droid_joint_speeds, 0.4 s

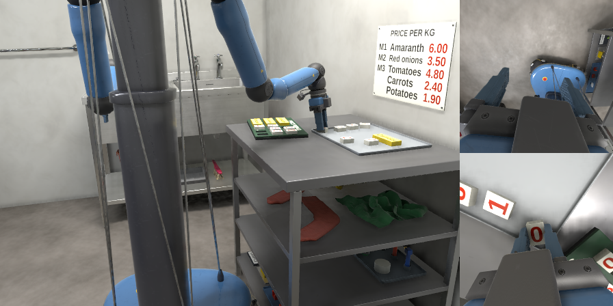R joints 46 19 83 -10 -100 75, 385 -588 848, -10 -14 -98, -84 55 0, 29. L joints 12 6 108 0 -114 -12, 450 293 883, 0 0 -100, 0 -100 0, 94. Torso joints 704. Base. Camera -1142 -297 1216, 95 6 -30, 5 -100 -3

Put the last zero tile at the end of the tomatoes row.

[0.00, 0.01, 0.14, -0.01, -0.15, -0.03, 0.78, 0.00, 0.00, 0.00, 0.00, 0.00, 0.00, 0.00, 0.000, 0.000, 0.000, 0.000]
